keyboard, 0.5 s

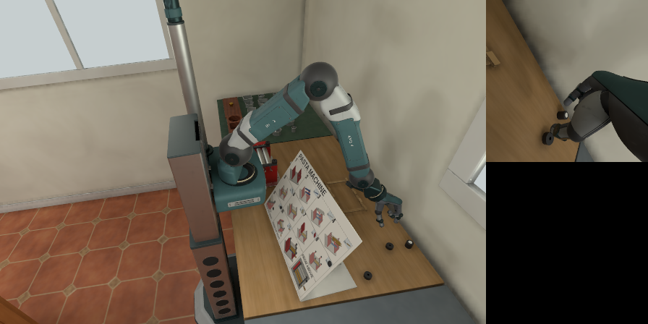R 466 789 602, 9 94 -34, 97 -1 22, 25, tips 15 19 124, 15 75 125, 6 44 74. Base. Camera 865, -5 62 78, 100 8 0

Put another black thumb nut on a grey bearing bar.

> a4 f10 s47 k2 e3
